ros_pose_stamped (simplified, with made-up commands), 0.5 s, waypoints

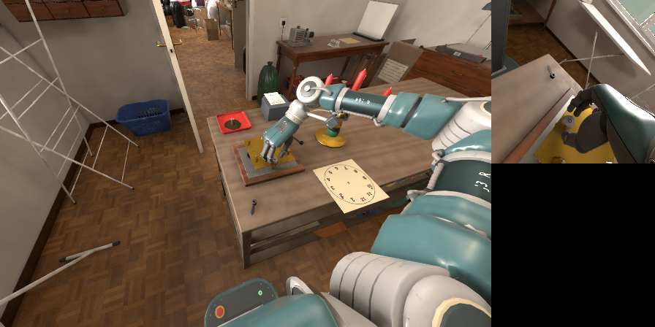R 446 -259 935, 0 0 -100, -18 98 0, 32, tips 15 24 124, 24 71 125, 6 71 125, -10 40 65, -22 39 59. Base. Head -20 50. Camera 124 -32 1358, 60 -22 -77, -34 -94 0
pose: {position: {x: 0.4463, y: -0.2594, z: 0.9353}, orientation: {x: -0.090, y: 0.996, z: -0.001, w: 0.002}}
gripper: {position: 0.0322}
thumb: {thumb_x: 0.0146, thumb_y: 0.0235, thumb_z: 0.1240}
index: {index_x: 0.0236, index_y: 0.0708, index_z: 0.1252}
middle: {middle_x: 0.0059, middle_y: 0.0707, middle_z: 0.1253}
ring: {ring_x: -0.0098, ring_y: 0.0400, ring_z: 0.0653}
little: {little_x: -0.0216, little_y: 0.0391, little_z: 0.0587}
base: {forward: 0.0000, left: 0.0000, turn_left: 0.000}
head: {pan: -0.348, tilt: 0.874}

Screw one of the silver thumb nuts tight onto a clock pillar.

pose: {position: {x: 0.4473, y: -0.2587, z: 0.9334}, orientation: {x: -0.566, y: 0.824, z: -0.003, w: 0.003}}
thumb: {thumb_x: 0.0149, thumb_y: 0.0238, thumb_z: 0.1243}
index: {index_x: 0.0237, index_y: 0.0707, index_z: 0.1252}
middle: {middle_x: 0.0059, middle_y: 0.0706, middle_z: 0.1252}
ring: {ring_x: -0.0098, ring_y: 0.0402, ring_z: 0.0654}
little: {little_x: -0.0216, little_y: 0.0390, little_z: 0.0596}
